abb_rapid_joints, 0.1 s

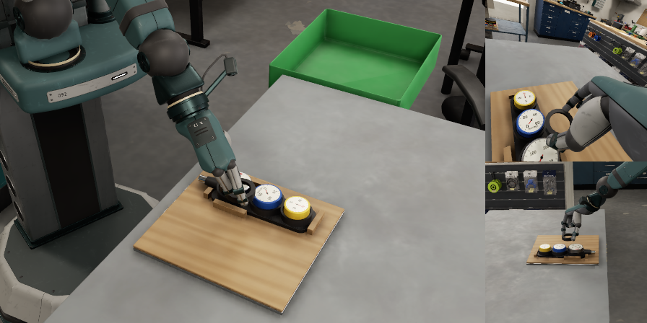R joints -3 23 106 9 34, 665 60 76, 15 35 -93, 91 -41 0, 30, tips 15 14 125, 15 73 125, 6 44 63. Torso joints 479. Camera 1266 -374 726, -63 46 -63, 59 81 0
MoveAbsJ [-2.7,23.1,106.3,8.5,34.2], vmax, fine, tool0;
g_MoveTo 30.1;
Set_thumb [15.5,13.6,124.7];
Set_index [15.3,72.9,125.5];
Set_middle [6.4,44.3,63.0];
Set_torso [478.5];

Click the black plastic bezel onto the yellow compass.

MoveAbsJ [-5.6,27.5,99.5,10.4,34.6], vmax, fine, tool0;
g_MoveTo 14.9;
Set_thumb [15.7,25.1,123.6];
Set_index [16.2,63.0,123.7];
Set_middle [6.5,44.4,62.9];
